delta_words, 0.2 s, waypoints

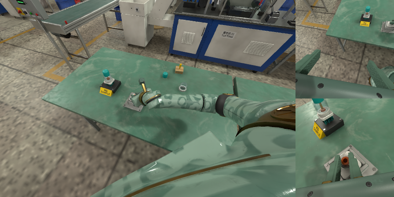R -77 507 396, -50 61 61, 77 -1 64, 18. L -440 155 28, -9 73 68, 92 32 -21, 110. Base. Head -26 54. Camera 583, 0 81 59, 100 0 0

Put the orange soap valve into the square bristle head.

R down 7 tipaway 0 close 9 L right 0 B500500500
